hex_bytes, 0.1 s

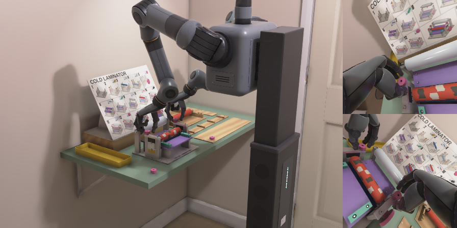R 21 673 2022, 0 100 0, -97 0 26, 32, tips 17 22 124, 26 71 125, 6 71 124, -13 40 67. L -105 673 1854, 0 100 0, 97 0 -25, 32, tips 17 -22 124, 26 -71 125, 6 -71 124, -13 -40 66. Base. Camera 799, 0 31 95, 100 0 0

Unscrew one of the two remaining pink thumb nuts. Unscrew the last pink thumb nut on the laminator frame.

801808808800800800B1680782F8017F47E98008007E08008008008008057FC80A800800800B117FF7E18007F682D7FA80081F7FF800800800800800800
